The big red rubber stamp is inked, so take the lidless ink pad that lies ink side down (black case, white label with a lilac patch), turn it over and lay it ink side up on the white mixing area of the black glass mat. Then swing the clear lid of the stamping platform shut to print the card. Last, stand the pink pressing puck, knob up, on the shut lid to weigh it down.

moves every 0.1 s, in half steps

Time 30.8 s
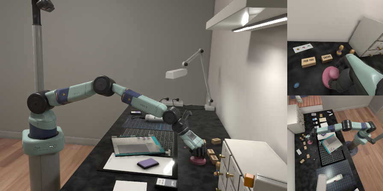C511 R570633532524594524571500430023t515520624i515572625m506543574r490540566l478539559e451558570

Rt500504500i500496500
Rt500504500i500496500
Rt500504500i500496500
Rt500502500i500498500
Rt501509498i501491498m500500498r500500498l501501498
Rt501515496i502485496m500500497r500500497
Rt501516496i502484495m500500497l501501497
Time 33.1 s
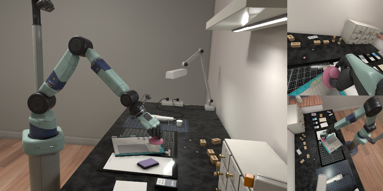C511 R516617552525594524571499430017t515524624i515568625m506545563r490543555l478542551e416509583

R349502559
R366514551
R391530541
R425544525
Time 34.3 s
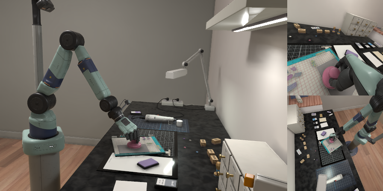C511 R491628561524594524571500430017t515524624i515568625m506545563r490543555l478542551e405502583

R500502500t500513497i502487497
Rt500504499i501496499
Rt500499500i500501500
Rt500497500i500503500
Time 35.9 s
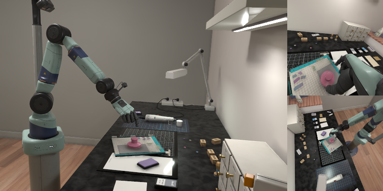C511 R486603563524594524571500430047t515504624i515589625m506543574r490541566l479540558e385495594

R489470501l500499501
hold
R498496499
hold
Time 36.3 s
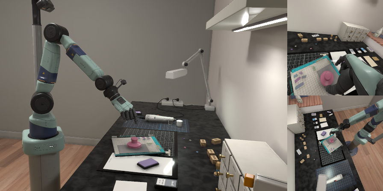C511 R485601563524594524571500430047t515504624i515589625m506543574r490540566l478539559e381494595

hold
hold
hold
hold
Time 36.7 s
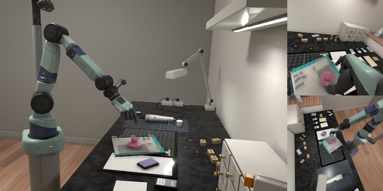C511 R485601563524594524571500430047t515504624i515589625m506543574r490540566l478539559e381494595

hold
hold
hold
hold
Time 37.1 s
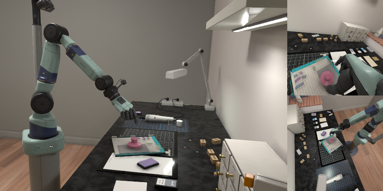C511 R485601563524594524571500430047t515504624i515589625m506543574r490540566l478539559e381494595

done
